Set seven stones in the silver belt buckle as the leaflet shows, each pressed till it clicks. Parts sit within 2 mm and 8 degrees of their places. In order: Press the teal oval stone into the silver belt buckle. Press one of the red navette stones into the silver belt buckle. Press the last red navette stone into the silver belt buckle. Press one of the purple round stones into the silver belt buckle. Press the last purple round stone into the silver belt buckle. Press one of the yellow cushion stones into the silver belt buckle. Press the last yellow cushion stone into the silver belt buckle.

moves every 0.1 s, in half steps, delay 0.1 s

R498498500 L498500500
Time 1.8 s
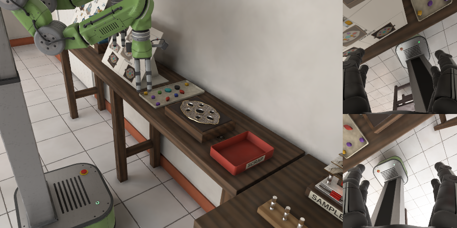C532 R478618497502600503511503401126t518426647i518574647m482574647r482426647e404581494 L445611586501600499508499400126t518574647i518426647m482426647r482574647e371571581

hold
hold
R498500498
L498498498
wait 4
L496500501
Rt500506500i500494500m500494500r500506500 L485508499502502502500
Rt500512500i500489500m500489500r500511500 L471520496504504501500e471500496
Rt500511500i500489500m500489500r500511500 L447538493507508505500e448506495
Rt500509499i500490499m500490499r500510499 L429552493511510506500e434512496
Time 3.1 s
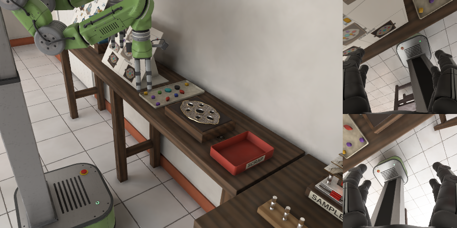C532 R478618497502600503511503401119t518432647i518568647m482568647r482432647e404581494 L442613586500600501506501400126t518574647i518426647m482426647r482574647e368571581

Rt500506500i500489500m500489500r500511500 L416566492514514507500e424518498
Rt500505500i500490500m500490500r500510500 L416570492514516507500
Rt500505500i500495500m500495500r500505500 L419576493514516509500
Rt500507500i500496500m500496500r500504500 L423580494514516509500
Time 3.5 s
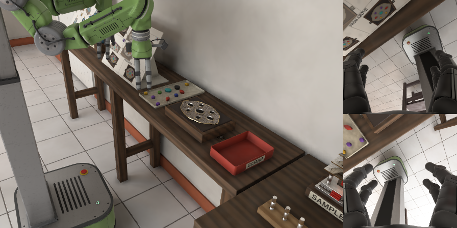C532 R478618497502600503511503401095t518443647i518554647m482554647r482446647e404582494 L427626585496599510497510401126t518574647i518426647m482426647r482574647e353574581

Rt500503501i500489500m500489500r500511500 L426586498512516510500
Rt500498500i500499500m500499500r500501500 L430588499512516508500
Rt500501500i500501500m500501500r500499500 L435590502512518508500
L438592505512518508500
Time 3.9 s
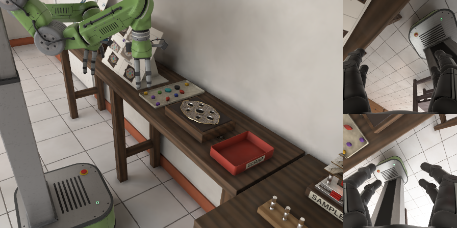C532 R478618497502600503511503401083t518447647i518546647m482546647r482454647e404582494 L411643584491598520484519403126t518574647i518426647m482426647r482574647e341577584

L443596510510516508500
L450598513510516508500
L453598520508514508500
L457598528508512507500
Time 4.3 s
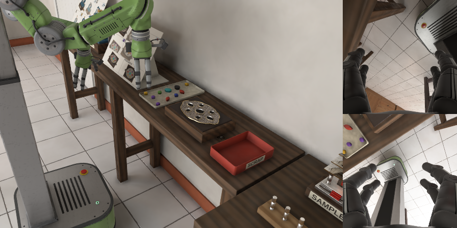C532 R478618497503600503511503401085t518449647i518550647m482550647r482450647e404582494 L399664587488595530471525408126t518574647i518426647m482426647r482574647e336581587

L461596535506510507500
L464594541506508507500
L464590549504504507500
L463586557503500505500
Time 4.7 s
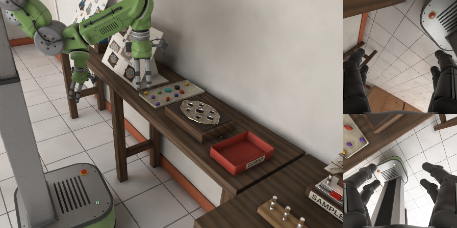C532 R478618497503600503511503401085t518449647i518550647m482550647r482450647e404582494 L391684594484592536463528411126t518574647i518426647m482426647r482574647e337586586

L461580564501496506500
L458574569501492504500
L452566572501488504500
L444560574501484504500
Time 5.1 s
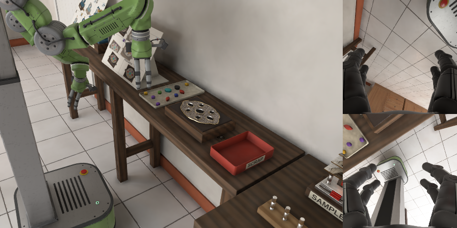C532 R478618497503600503511503401085t518449647i518550647m482550647r482450647e404582494 L383701607479591536464527411126t518574647i518426647m482426647r482574647e341591578

L438552575498478502500
L432546572498474502500
L423540570498470502500
L416534563498468502500
